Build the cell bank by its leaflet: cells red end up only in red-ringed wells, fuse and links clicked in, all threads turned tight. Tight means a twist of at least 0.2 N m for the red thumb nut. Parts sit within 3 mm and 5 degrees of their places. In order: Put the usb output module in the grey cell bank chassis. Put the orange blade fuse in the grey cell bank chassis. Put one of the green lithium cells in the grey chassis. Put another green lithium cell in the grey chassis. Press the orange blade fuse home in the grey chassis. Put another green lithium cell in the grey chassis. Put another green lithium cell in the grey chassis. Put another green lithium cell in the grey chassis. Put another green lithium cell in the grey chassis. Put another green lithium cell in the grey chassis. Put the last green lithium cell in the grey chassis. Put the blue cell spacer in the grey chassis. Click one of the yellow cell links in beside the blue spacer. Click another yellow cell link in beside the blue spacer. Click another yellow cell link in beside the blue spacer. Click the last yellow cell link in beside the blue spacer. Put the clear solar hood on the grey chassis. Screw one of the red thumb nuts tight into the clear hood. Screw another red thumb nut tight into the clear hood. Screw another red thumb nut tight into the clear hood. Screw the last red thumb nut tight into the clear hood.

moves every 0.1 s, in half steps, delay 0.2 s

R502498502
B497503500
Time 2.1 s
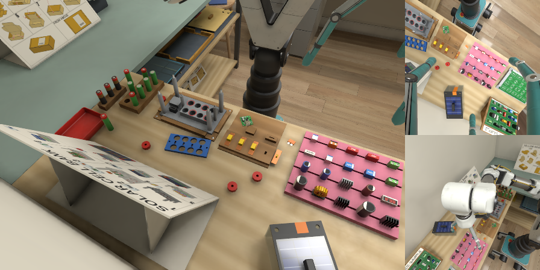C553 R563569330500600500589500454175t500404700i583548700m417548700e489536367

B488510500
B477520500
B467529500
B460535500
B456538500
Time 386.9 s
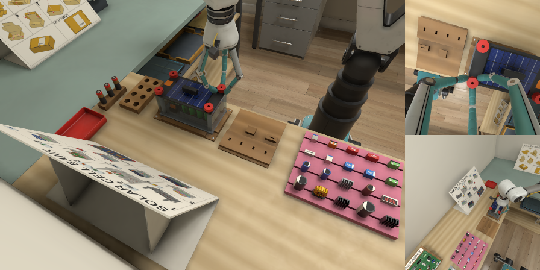C553 R506619382500600500424500565023t500482699i515510700m485509699e490562470

R502496500500346500500i505502500m495503500
R502496500500344500500t500496500
R502496502500344500500
R502498500500344500500t500499500
R504498500500344500500i501500500
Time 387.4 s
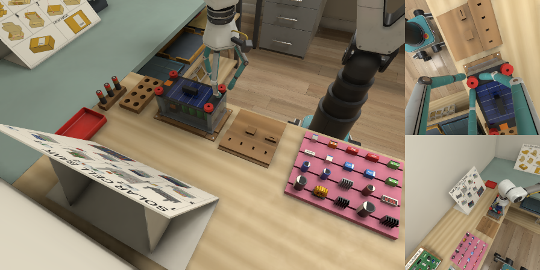C553 R506619382500600500404500471035t500476699i521512700m479512699e490563470

R504498500500342500500
R504498500500342500500
R502496500500342500500
R502496500500344500500
R502496500500344500500
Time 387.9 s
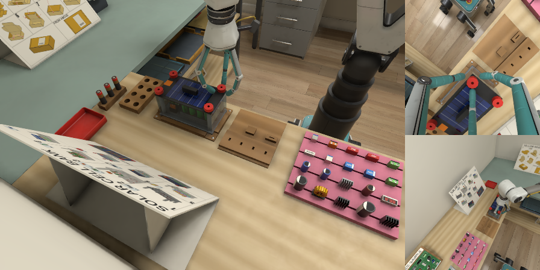C553 R506619382500600500481500402037t500475699i522512700m479512699e490563470

R504498500500344500500
R504498500500342500500
R504498500500342500500
R504496500500342500500
R502496500500344500500
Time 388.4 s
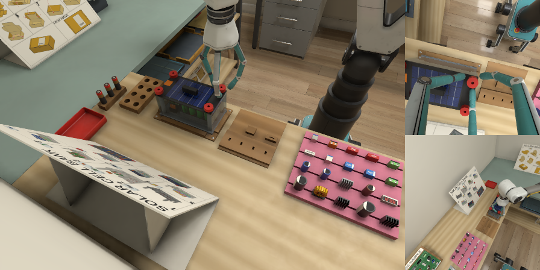C553 R505619382500600500578500438037t500475699i522512700m479512699e490563470

R502498500500344500500
R502498500500344500500
R504498500500342500500
R504496500498342500500
R504496500498342500500
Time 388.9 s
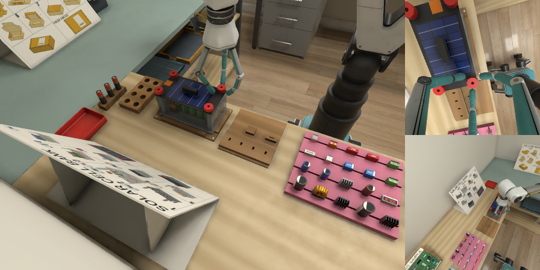C553 R505619382500600500591500541037t500475699i522512700m479512699e490563470

R502496500498344500500e501486510
R502498500500352500500
R502498500500392500500
R504498502500438500500
hold
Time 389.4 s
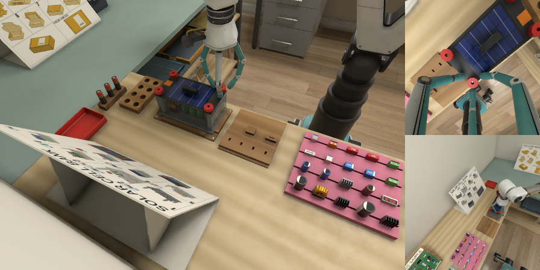C553 R505619382500600500507500600037t500475699i522512700m479512699e490563470

hold
hold
hold
hold
Rt500505500i495497500m505497500
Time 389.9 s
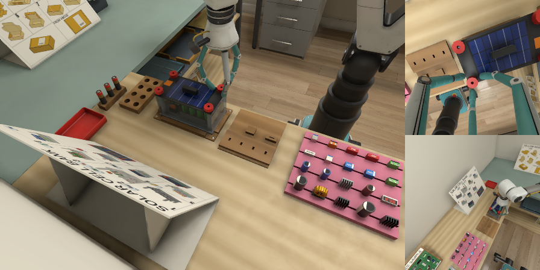C553 R506619382501600500480500598037t500475699i522512700m479512699e490562470

Rt500511500i491495500m509495500
Rt500504499i493497498m506497498
Rt500501500i499500500m501500500
Rt500504499i496498499m503498499
Rt500512497i486492496m513492496
Rt500518494i478487491m521487492
Rt500520493i475486489m524486490
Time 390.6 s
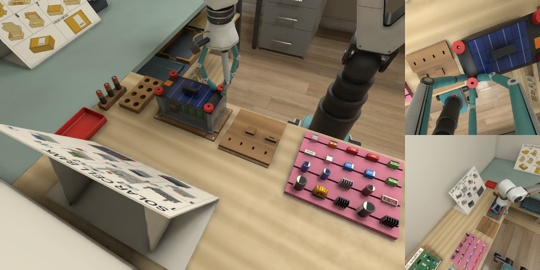C553 R506619382501600500480500598024t500481699i516509699m485509699e490562471

R504498500500526500500
R504496500500572500500i477487490
R504496500500616502500
R502496500500644502500i475489490m522485490
R502496500500654502500
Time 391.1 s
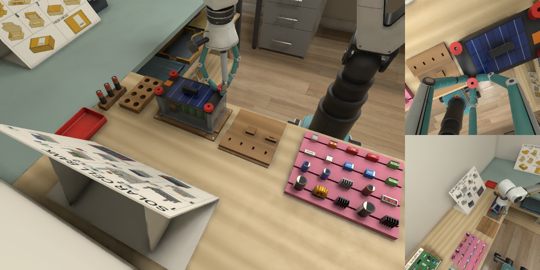C553 R505619382501600500487500599019t500484699i514507699m487508699e490562470

R502496500500658500500
R502498500500660500500
R502498500500660500500
R504496500500660500500i474490490m522484490
R504496500500660500500
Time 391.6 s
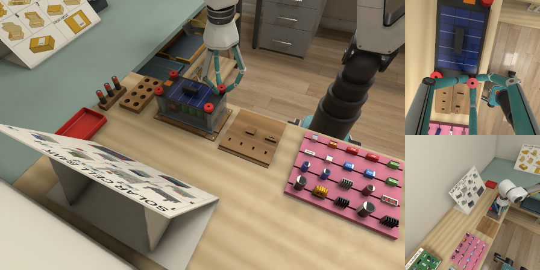C553 R505619382500600500582500557019t500484698i514507699m487509699e490563471

R504496500500660500500
R504498500500660500500
R502498500500660500500
R502496500500660500500
R502496500500658500500
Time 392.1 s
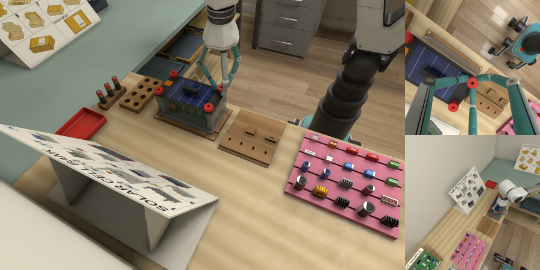C553 R506619382500600500587500452019t500484698i514507699m487509699e490563471

R502498500502658500500
R502498500502660500500
R502498500500660500500
R502496500500660500500t500517494i474490489m522483490
R502496500500660500500
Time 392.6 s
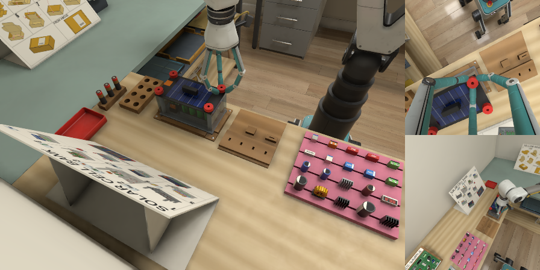C553 R506619382500600500496500400019t500484698i514507699m487509699e490563470

R502498500500660500500
R502498500500660500500
R502496502500660500500
R502496502500660500500
R504496502500660500500
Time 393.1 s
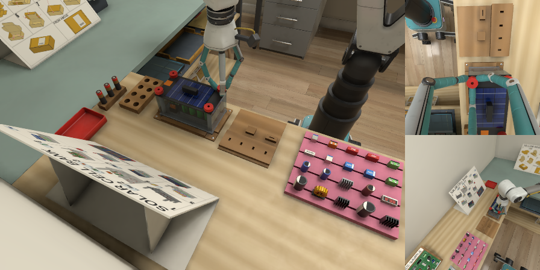C553 R506619382500600500409500459019t500484698i513508699m486508699e490563470

R504496502500660500500
R504498500500632500500
R504496500502586500500
hold
hold
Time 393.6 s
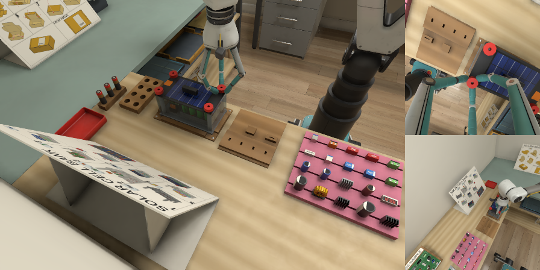C553 R505619382501600500421501561019t500484698i513508699m486508699e490563471

hold
hold
Ri474491490m523485489
Rt500513496i480493493m518488493
R504496502500490502500t500504499i493497498m506496498
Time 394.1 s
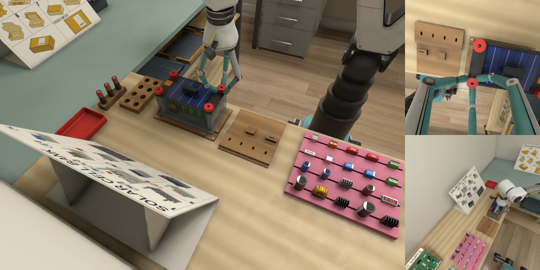C553 R505619382501600500433500575019t500484698i513508699m486508699e490564470

R504496502498474500500t500499500i501500500m499500500
R504496502498434500500t500499500
R504496500500394500500t500499500i501501500m499501500
R504496500500364500500t500498500i502501500m498502500
R502498498500352500500t500494500i506503500m495504500
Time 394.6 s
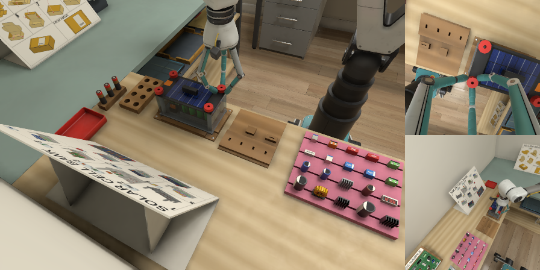C553 R506619382500600500419500559023t500482699i515509699m484508699e490563471

R502498500500346500500t500495500i507503500m495504500
R502498500500344500500i504502500m496502500
R504496500500344500500t500499500
R504496500500344500500
R504496500500342500500
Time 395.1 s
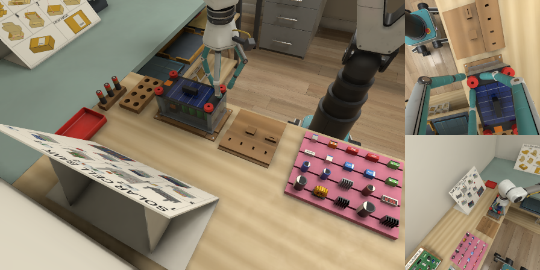C553 R505619382500600500408500461036t500476699i522513700m479512699e490564470

R502498500500342500500
R502498500500342500500
R502498500500344500500
R504496500500344500500
R504496500500344500500
